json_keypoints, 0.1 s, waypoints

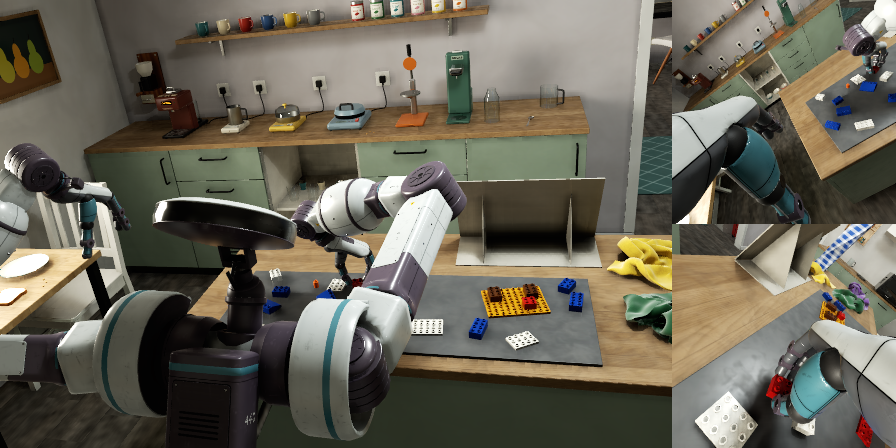R 763 -19 52, 0 1 -100, 28 -96 -1, 27, tips 21 34 153, 34 81 155, 9 81 154. L 362 459 394, 0 0 -100, -100 0 0, 119, tips 21 14 152, 30 -130 154, 6 -130 154. Base. Camera -707 -503 962, 85 31 -42, 28 -95 -13
{"right": {"points": [763.1, -19.4, 172.1, 757.0, 3.8, 52.2, 769.9, -41.1, 52.0], "thumb": [21.1, 34.1, 153.1], "index": [33.6, 80.9, 154.8], "middle": [9.3, 81.5, 154.3]}, "left": {"points": [361.8, 459.4, 514.4, 292.0, 459.4, 394.6, 431.0, 459.3, 394.3], "thumb": [21.4, 13.5, 151.9], "index": [29.9, -129.6, 153.6], "middle": [5.8, -130.1, 154.5]}, "base": [0.0, 0.0, 0.000]}

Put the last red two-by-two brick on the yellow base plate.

{"right": {"points": [760.6, -38.2, 200.2, 756.1, -22.2, 80.3, 765.3, -52.7, 80.1], "thumb": [23.1, 47.3, 150.0], "index": [32.6, 73.6, 153.1], "middle": [8.9, 75.5, 152.3]}, "left": {"points": [361.2, 458.7, 514.8, 291.7, 458.7, 394.8, 430.7, 458.7, 394.8]}, "base": [-0.4, -0.3, 0.000]}
